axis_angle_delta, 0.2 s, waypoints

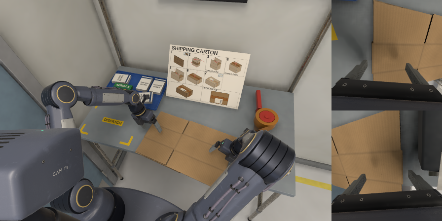R 436 -261 915, 6 37 -93, -16 -91 -37, 110. L 500 113 909, -6 -34 -94, -16 -93 34, 99. Base. Camera -8 -233 1832, 55 27 -79, 31 -94 -10

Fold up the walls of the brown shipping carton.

right position: 0.2 0.6 -1.6; rotation: -0.03 -0.09 1.00 0.5
left position: -0.3 -0.6 -1.6; rotation: 0.00 0.15 0.99 0.7
base: 0.0 0.0 0.0
